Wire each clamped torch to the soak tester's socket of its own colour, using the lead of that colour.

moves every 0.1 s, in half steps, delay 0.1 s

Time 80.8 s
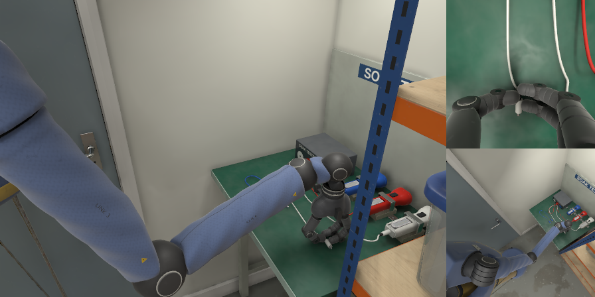C531 R572689427500600500598500522000t500487658i515504660m485511660e462643366

R490440530504484480500t500509495i500492496m500492497
R484442550507476466500m500491496
R482452566509466456500t500510494i500492495
R481470574505462450500t500512493i500490494m500489495
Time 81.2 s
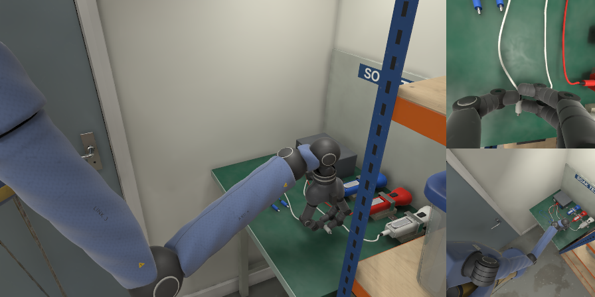C531 R571678434514599504594485532000t500487659i515504660m485512660e459644363

R481482579503462445500t500514491i500488492m500487493
R484490578501464444500t500516489i500487491m500486492
R482494581497466445500t500518488i500486490m500484491
R481494589491464447500t500520486i500484489m500483490e504500452
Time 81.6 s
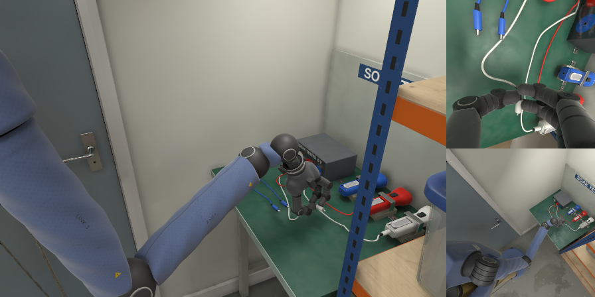C531 R569674450547587514570453554000t500487659i515503660m485511660e445649359

R480496598485462451500e537488463
R480498608477460461500t500518488i500486491m500485492e566478492
R480498613468460472500t500516490i500488492m500486493e583470523
R481498615461460489500t500514491i500489493m500488494
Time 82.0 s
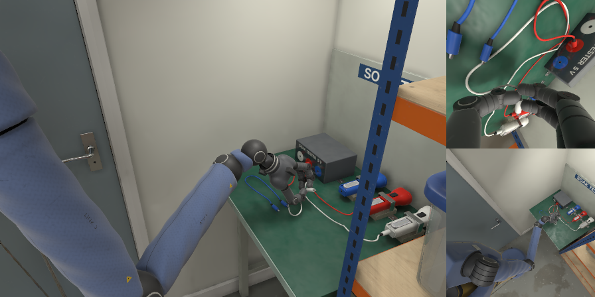C531 R566673471569569521533443575000t500488659i515503660m485511660e454646351

R484494614457460504500t500512493i500491494m500490495
R486492604458460519500t500509494i500493495m500492496
R490492595459462533500t500507496i500495497m500494497
R491494587462464541500t500505497i500497498m500495498
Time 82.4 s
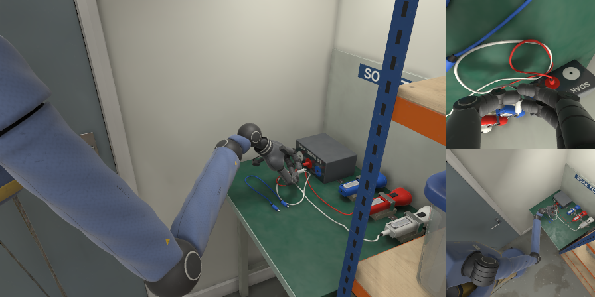C531 R563673495563575519508469595000t500487659i515503660m485511660e471639367

R492496583467464545500
R493502581471464544500
R496504578475464541500i500495497
R501512572480466539500t500506496m500494497
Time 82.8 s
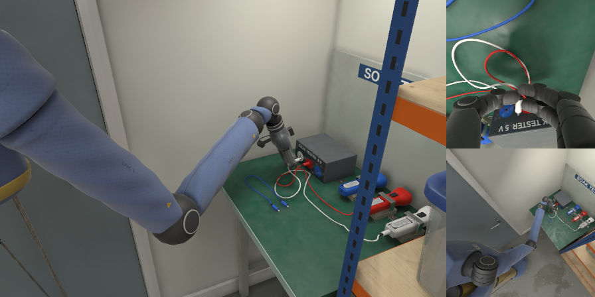C531 R561675513533594510487494599000t500487659i515504661m485512661e468633399

R504520564483470536500
R504524549489478528500t500504498i500496498m500496498
R507522531494488515500
R506518511498494506500
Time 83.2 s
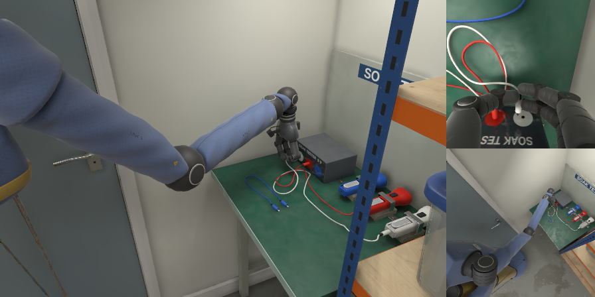C531 R561680527506600502466500594000t500487659i515504661m485512661e471616426

hold
hold
hold
hold
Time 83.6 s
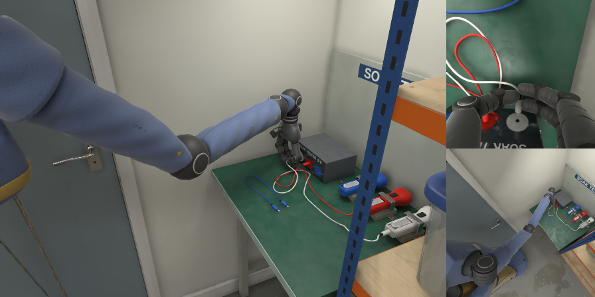C531 R562683529503600501463500593000t500486659i515504661m485512661e473613430

R499496502
R504492502
R508490501501500498500
R508492501
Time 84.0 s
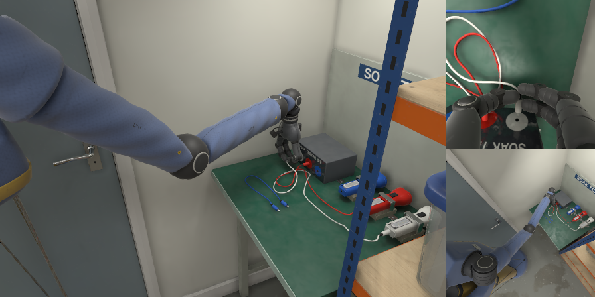C531 R562682529503600501464500593000t500486659i515504661m485512661e474612430

R506496502
R506496502
R506496502
R506494502
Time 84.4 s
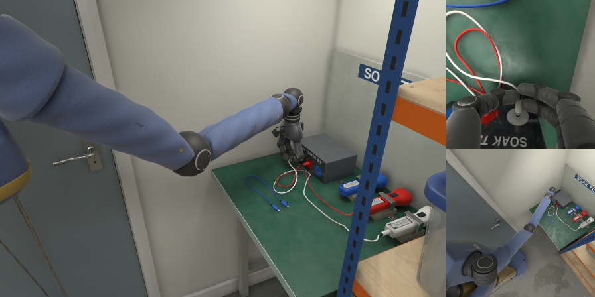C531 R564682530503600501464500593000t500486659i515504661m485512661e475611431

R507494503
R507494503t500505497
R510494502m500495498
R510494502t500506497
